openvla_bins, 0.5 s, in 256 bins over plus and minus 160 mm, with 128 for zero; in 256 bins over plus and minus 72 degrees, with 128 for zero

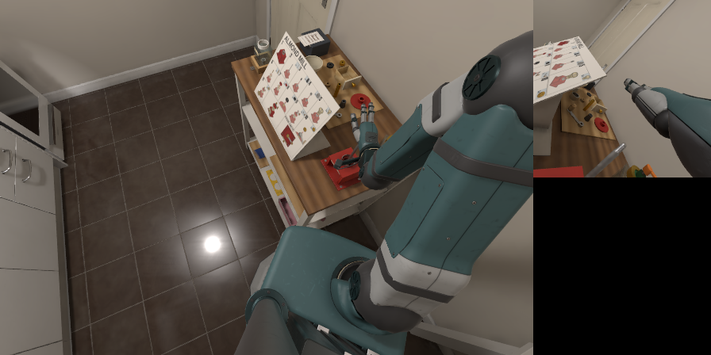R 302 -132 765, 11 -6 99, 21 -97 -8, 30, tips 55 104 74, 27 143 97, 4 154 102. Base. Head 24 66. Camera 1715, 0 -41 -91

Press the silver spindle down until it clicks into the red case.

128 134 141 128 128 128 79 128 128 128 128 128 128 128 128 128 128 128 128 128 128
